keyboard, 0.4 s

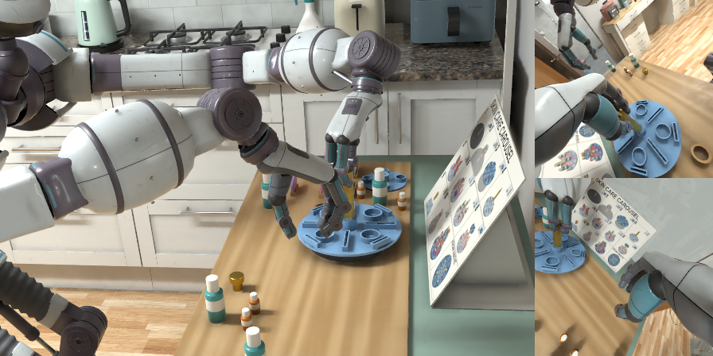R 17 608 1095, -1 100 0, 99 1 14, 38, tips 21 29 153, 34 87 155, 9 87 155. L 109 656 1386, -1 100 0, 47 0 88, 15, tips 23 -40 153, 34 -75 154, 9 -77 154. Base. Camera 821, -4 42 90, 100 8 0

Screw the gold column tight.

L> d2 r2 q2 thumb 1 22 7 index 2 -11 4 middle 0 -10 4
